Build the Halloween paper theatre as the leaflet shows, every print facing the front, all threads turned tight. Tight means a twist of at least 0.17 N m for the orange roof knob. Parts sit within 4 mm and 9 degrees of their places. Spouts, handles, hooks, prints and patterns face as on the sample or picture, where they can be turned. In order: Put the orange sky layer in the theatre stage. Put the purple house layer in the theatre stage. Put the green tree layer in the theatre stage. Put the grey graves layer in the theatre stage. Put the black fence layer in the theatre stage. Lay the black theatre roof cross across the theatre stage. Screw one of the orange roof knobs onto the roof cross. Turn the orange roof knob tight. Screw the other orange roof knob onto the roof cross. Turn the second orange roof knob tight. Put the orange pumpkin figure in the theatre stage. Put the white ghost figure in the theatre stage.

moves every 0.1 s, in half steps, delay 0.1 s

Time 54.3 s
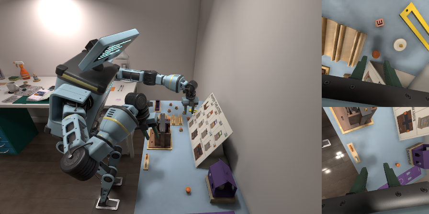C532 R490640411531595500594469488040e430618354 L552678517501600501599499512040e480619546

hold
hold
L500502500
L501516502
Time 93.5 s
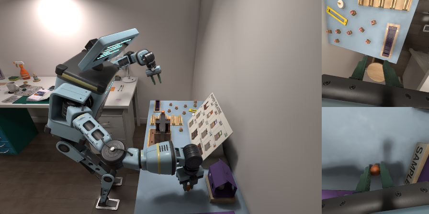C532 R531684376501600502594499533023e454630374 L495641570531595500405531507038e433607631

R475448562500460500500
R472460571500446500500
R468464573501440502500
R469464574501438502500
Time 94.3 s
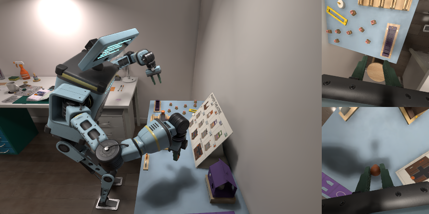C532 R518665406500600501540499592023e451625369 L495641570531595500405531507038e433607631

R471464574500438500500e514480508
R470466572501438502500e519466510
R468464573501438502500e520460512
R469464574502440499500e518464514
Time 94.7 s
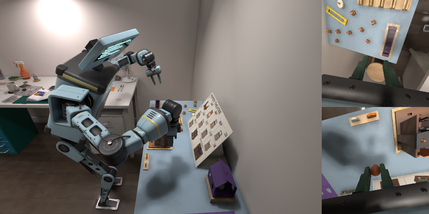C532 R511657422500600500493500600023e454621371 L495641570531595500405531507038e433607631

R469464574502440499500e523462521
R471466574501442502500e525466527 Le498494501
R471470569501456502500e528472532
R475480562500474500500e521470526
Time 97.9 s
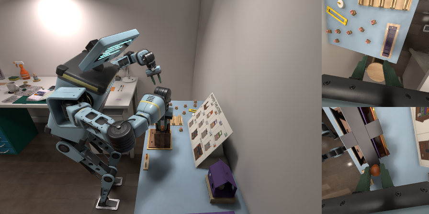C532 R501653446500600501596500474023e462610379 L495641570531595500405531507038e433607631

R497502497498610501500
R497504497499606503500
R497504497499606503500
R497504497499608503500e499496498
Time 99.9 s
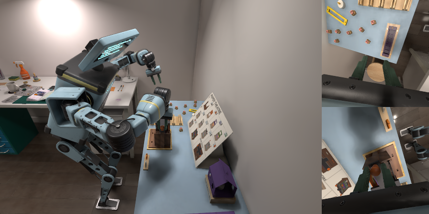C532 R501653445500600501402500519033e462609379 L495641570531595500405531507038e433606631

R500500500500500500500
R500500500500492500500
R500500500500454500500e500494500
R500500500500414500500
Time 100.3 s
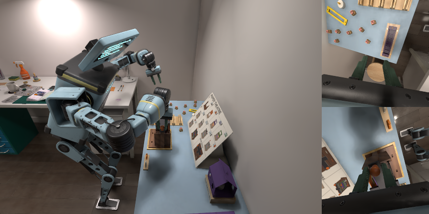C532 R501653445500600501401500511031e462609379 L495641570531595500405531507038e433606631

R500498500500396500500
R500500500500392500500
R500500500500392500500
R500500500500392500500
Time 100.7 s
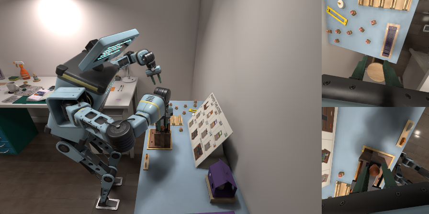C532 R501653445500600501422500438031e462609379 L495641570531595500405531507038e433606631

R500500500500392500500e501496502
R500500500500392500500
R500500500500392500500
R500502500500392500500
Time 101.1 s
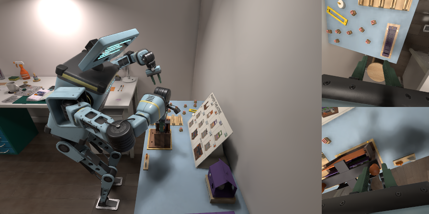C532 R501653445499600501492501400031e462609379 L495641570531595500405531507038e433606631

R500500500500392500500
R500500500500392500500
R500500500500392500500e499496498
R500500500500392500500
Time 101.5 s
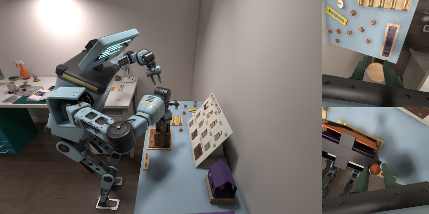C532 R501653445499600500568501427031e462610379 L495641570531595500405531507038e433606631

R500500500500392500500
R500500500500394500500
R500500500500394500500
R500500500500392500500
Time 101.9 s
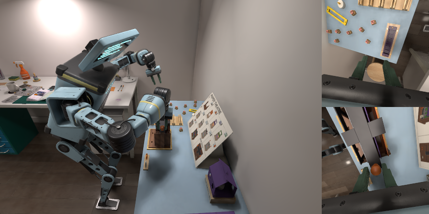C532 R501653445500600500600500499031e462610379 L495641570531595500405531507038e433606631

R500500500501392502500
R500500500501392502500e500496500
R500500500500392500500
R500500500500392500500
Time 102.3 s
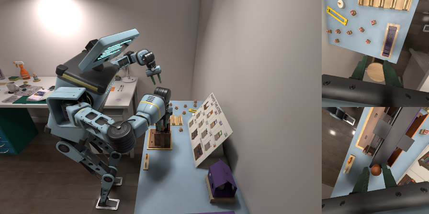C532 R501653445499600500569500573031e462611379 L495641570531595500405531507038e433606631

R500500500500392500500
R500500500500392500500
R500500500500390500500
R500500500500392500500
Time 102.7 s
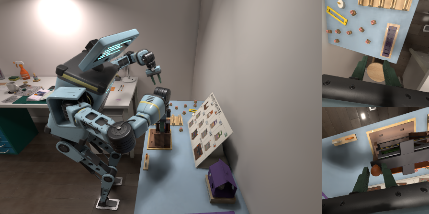C532 R501653445500600500493500600031e462611379 L495641570531595500405531507038e433606631

R500500500500392500500e500496500
R500500500500400500500
R500500500500440500500
R500500500500478500500
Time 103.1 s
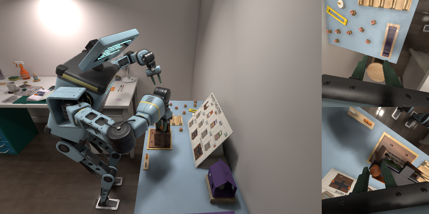C532 R501653445500600501427500568031e462611379 L495641570531595500405531507038e433606631

hold
R500500500500500500488
hold
hold
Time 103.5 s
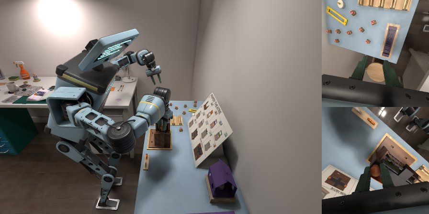C532 R501653445500600501424500565023e462611379 L495641570531595500405531507038e433606631

hold
R500500500500508500495
R500500500500546500500
R500500500500586500500
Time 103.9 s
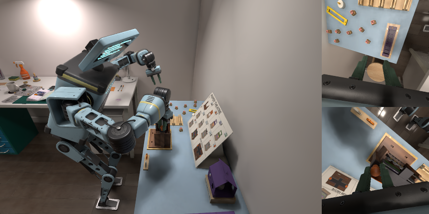C532 R501653445500600501429500570022e462611379 L495641570531595500405531507038e433606631

R500500500500604500500e500496500
R500500500500608500500
R499500498500610500500
R499500498500608500500
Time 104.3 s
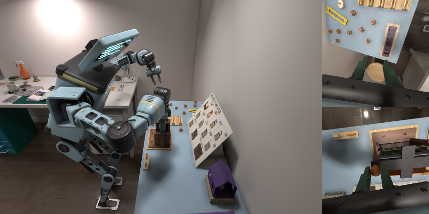C532 R501653445500600500499500600022e462611379 L495641570531595500405531507038e433606631

R499500498500608500500e500494500
R499500498500608500500
R501500497500610500500
R499500498500610500500
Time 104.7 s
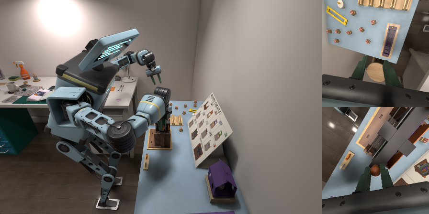C532 R501653446500600501572500569022e462611379 L495641570531595500405531507038e433606631

R499500498500610500500
R499500496500608500500e500494500
R499500496500608500500
R499500496498608501500
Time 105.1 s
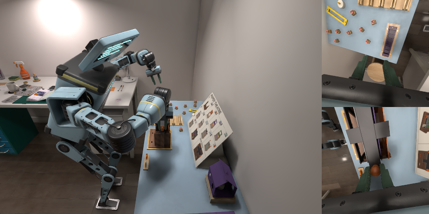C532 R501653446500600501600500493022e462611379 L495641570531595500405531507038e433606631

R497500497498608501500
R497500497498608501500e500494500
R497502497498608501500
R497502497498608501500
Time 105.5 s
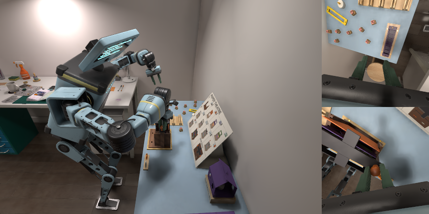C532 R501653445500600501563501422022e462610379 L495641570531595500405531507038e433606631

R497502497499608503500
R497502497501608502500e497494497
R497502497500608500500
R496502500498608501500
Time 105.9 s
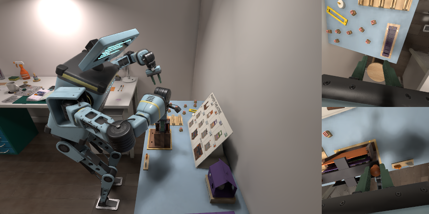C532 R501653445500600501486501401022e462610379 L495640570531595500405531507038e433606631

R496502500499608503500
R496502500501608502500
R496502501499608503500e499494498
R498502501499608503500
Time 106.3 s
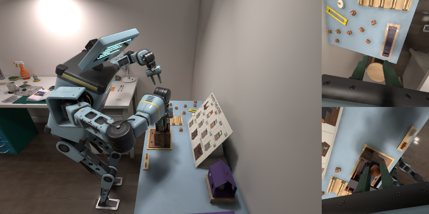C532 R501653445500600501418501443022e461610379 L495641570531595500405531507038e432606631

R496502501501606502500
R496500501500600500500
R496500501500562500500
R498500501500522500500
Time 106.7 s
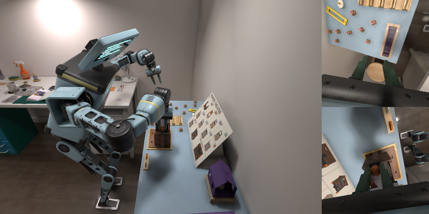C532 R501653445500600501401500515022e461609379 L495641570531595500405531507038e432606631

hold
hold
R499500503500498500510
R499500503500498500508
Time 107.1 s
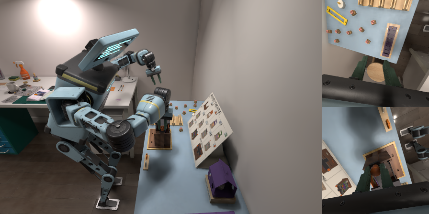C532 R501653445500600501402500519022e461609379 L495641570531595500405531507038e432606631

hold
hold
R500500500500492500500
R499500498500454500500
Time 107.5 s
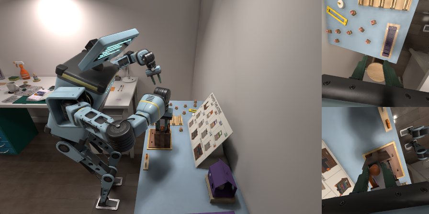C532 R501653445500600501402500518030e462609379 L495641570531595500405531507038e432606631

R500500500500414500500
R500500500500396500500e500496500
R500500500500392500500
R500500500500392500500
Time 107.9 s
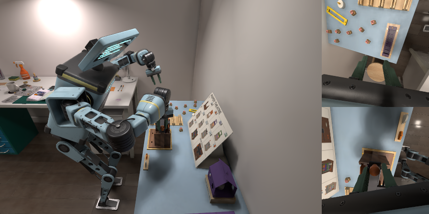C532 R501653445500600501415500447030e462609379 L495641570531595500405531507038e432606631

R500500500500390500500
R500500500500392500500
R500500500500392500500
R500500500500390500500
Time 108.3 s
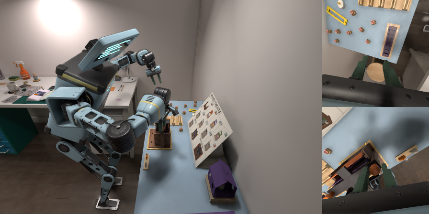C532 R501653445500600501471501404030e462610379 L495641570531595500405531507038e432606631

R500500500500392500500e500496500
R500500500500392500500
R500500500500392500500
R500502500500392500500
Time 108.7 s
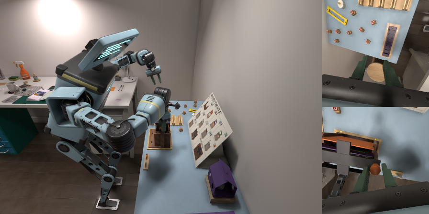C532 R501653445500600501551501414030e462610379 L495641570531595500405531507038e432606631

R500500500500392500500
R500500500500392500500
R500500500500392500500
R500500500500392500500e499496498
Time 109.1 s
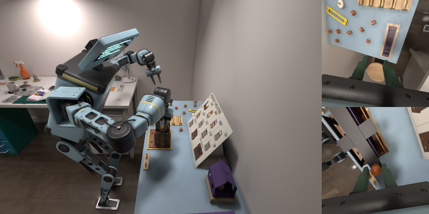C532 R501653445500600500598500479030e462611379 L495641570531595500405531507038e432606631

R500500500500392500500
R499500498500392500500
R500500500500392500500
R502500499500392500500
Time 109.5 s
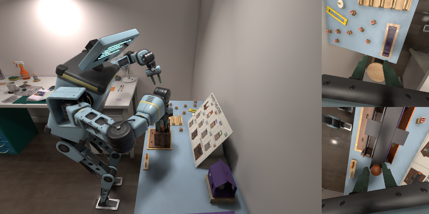C532 R501653445500600501576500565030e462611379 L495641570531595500405531507038e433606631

R500500500501392502500
R500500500501392502500e500496500
R500500500500392500500
R500500500500394500500
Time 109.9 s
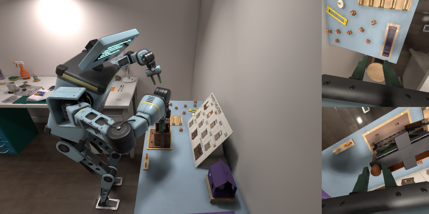C532 R501653445499600501514499599030e462611379 L495641570531595500405531507038e433606631

R500500500500392500500
R500500500500392500500
R500500500500398500500
R500500500500438500500
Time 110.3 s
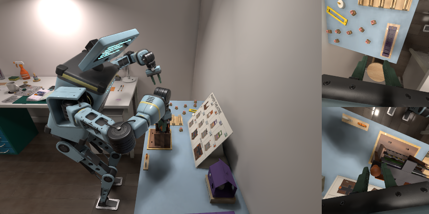C532 R501653445499600501437499578030e462612379 L495641570531595500405531507038e433606631

R500500500500480500500
hold
R500500500500500500488
hold
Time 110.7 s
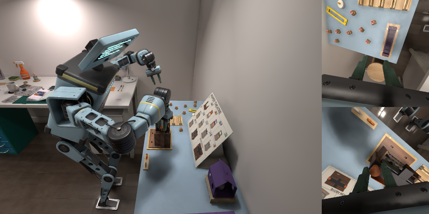C532 R501653445499600501424499565029e462612379 L495641570531595500405531507038e433606631

hold
hold
R500500500500508500495
R500500500500546500500e499494498
R500500500500586500500
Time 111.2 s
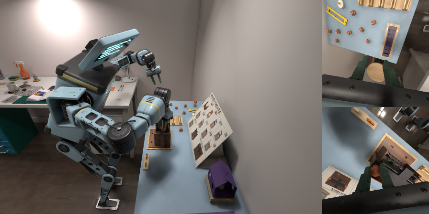C532 R501653445499600501426499567022e462612379 L495641570531595500405531507038e433606631

R500500500500604500500
R500500500500608500500
R500500500500608500500e500494500
R500500500500608500500
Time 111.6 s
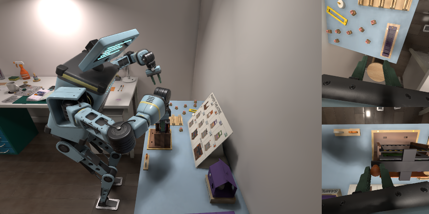C532 R501653445499600501489499599022e462612379 L495641570531595500405531507038e433606631

R499500498500608500500
R499500498500608500500
R499500498498608501500
R499500498498610501500e500494500
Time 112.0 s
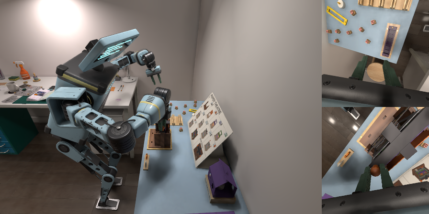C532 R501653446500600501565499576022e462611379 L495641570531595500405531507038e433606631

R499500496498610501500
R499500496498608501500
R499500496498608501500
R497500497498608501500
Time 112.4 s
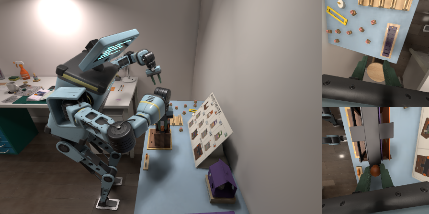C532 R501653446500600501600500504022e462611379 L495641570531595500405531507038e433606631

R497500497498608501500e500496500
R497500497498608501500
R497500497499608503500
R497500497501608502500e500496500
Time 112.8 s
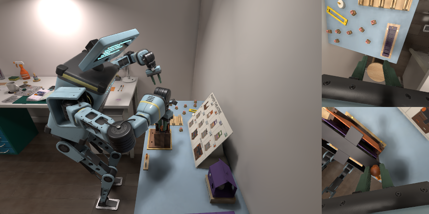C532 R501653445500600501571500429022e462610379 L495641570531595500405531507038e433606631

R497502499500608500500
R496502500500608500500
R496502500501608502500
R497502499501608502500e501494502
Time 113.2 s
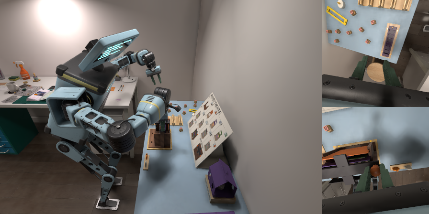C532 R501653445501600501496501400022e462610379 L495641570531595500405531507038e433606631

R497502499501608502500
R496502500501608502500
R496500501501608502500
R496502501501608502500
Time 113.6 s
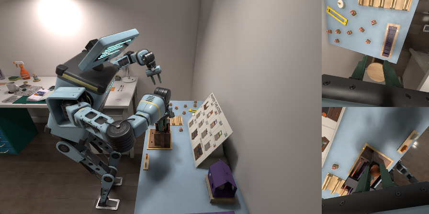C532 R501653445500600501424501435022e461609379 L495641570531595500405531507038e433606631

R498500501498606501500e500494500
R498500501498600501500
R498500501500562500500
hold
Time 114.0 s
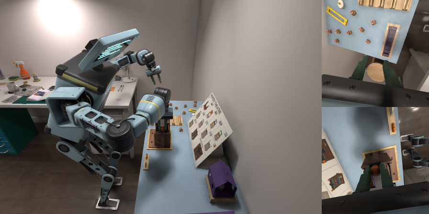C532 R501653445500600500400500509022e462609379 L495641570531595500405531507038e432606631

R498500501500502500500
hold
R499500503500500500510
R499500503500500500508
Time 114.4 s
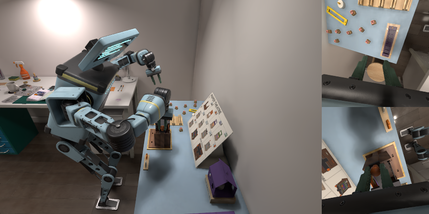C532 R501653445500600500402500519022e462609379 L495641570531595500405531507038e432606631

hold
hold
R499500498500492500500
R499500498500454500500
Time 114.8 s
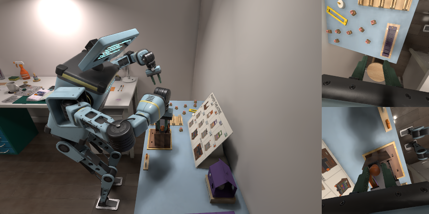C532 R501653445500600500402500519030e462609379 L495641570531595500405531507038e432606631

R500500500500414500500
R501500502500396500500
R500500500500392500500e500496500
R500500500500394500500
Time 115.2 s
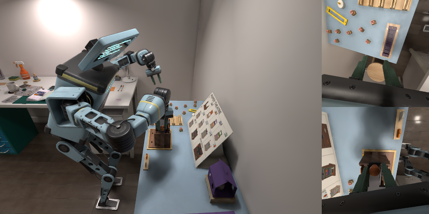C532 R501653445500600501406500465030e462610379 L495641570531595500405531507038e432606631

R500500500500392500500
R500500500500392500500
R500500500500392500500
R500500500500392500500
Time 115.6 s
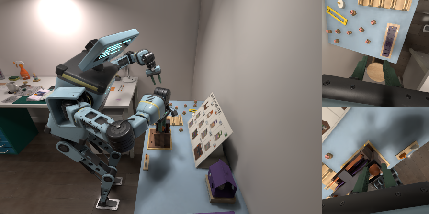C532 R501653445500600501461500408030e462610379 L495641570531595500405531507038e432606631

R500500500500392500500
R500500500500392500500e500496500
R500500500500392500500
R500500500500392500500
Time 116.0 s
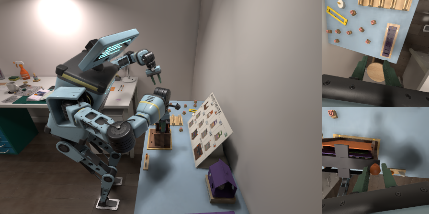C532 R501653445500600501542501409030e462610379 L495641570531595500405531507038e433606631

R500500500500390500500
R500500500500390500500
R500500500500394500500
R500500500500392500500
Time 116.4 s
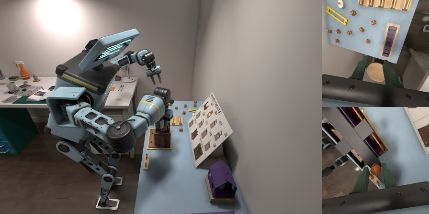C532 R501653445500600501595500469030e462611379 L495641570531595500405531507038e433606631

R500500500500392500500e500496500
R500500500500392500500
R500500500500392500500
R500500500500392500500
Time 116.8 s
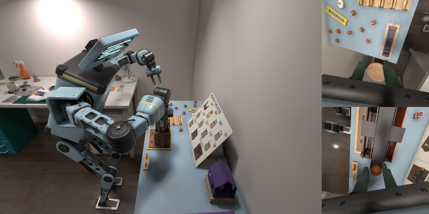C532 R501653445500600501588500548030e462611379 L495641570531595500405531507038e433606631

R500500500500392500500
R500500500500390500500
R500500500500392500500e500496500
R500500500500392500500
